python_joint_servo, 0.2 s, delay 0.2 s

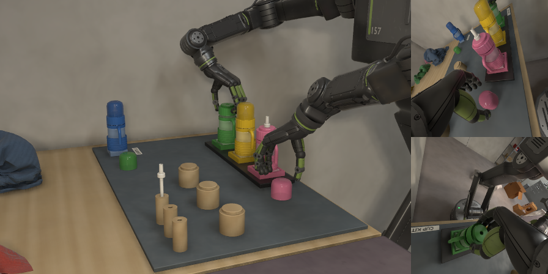R joints 58 74 -74 89 110 -98 -129, 326 -415 142, 1 -1 -100, -79 61 -1, 46, tips 15 16 124, 21 78 125, 4 77 125, -12 70 122, -28 88 109. L joints 72 27 -111 114 -148 44 -128, 353 -30 72, 0 0 -100, -50 86 0, 62, tips 15 -8 124, 21 -85 126, 4 -85 126, -13 -86 122, -28 -88 109. Torso joints 459. Base. Camera 903 904 470, -34 -90 -28, -93 36 -1
right.servo_j([1.019, 1.283, -1.289, 1.550, 1.916, -1.718, -2.245])
right.gripper.move(0.046)
right.move_thumb(0.015, 0.016, 0.124)
right.move_index(0.021, 0.078, 0.125)
right.move_middle(0.004, 0.077, 0.125)
right.move_ring(-0.012, 0.070, 0.122)
right.move_little(-0.028, 0.088, 0.109)
left.servo_j([1.251, 0.469, -1.932, 1.984, -2.587, 0.760, -2.241])
left.gripper.move(0.062)
left.move_thumb(0.015, -0.008, 0.124)
left.move_index(0.021, -0.085, 0.126)
left.move_middle(0.004, -0.085, 0.126)
left.move_ring(-0.013, -0.086, 0.122)
left.move_little(-0.028, -0.088, 0.109)
torso.move(0.459)
base.move(0.000, 0.000, 0.000)

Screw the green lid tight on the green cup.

right.servo_j([0.864, 1.513, -1.252, 1.662, 2.170, -1.207, -1.745])
right.gripper.move(0.032)
right.move_thumb(0.019, 0.055, 0.112)
right.move_index(0.020, 0.054, 0.119)
right.move_middle(0.005, 0.062, 0.122)
right.move_little(-0.028, 0.087, 0.109)
left.servo_j([1.251, 0.469, -1.932, 1.983, -2.585, 0.759, -2.242])
left.move_thumb(0.015, -0.008, 0.125)
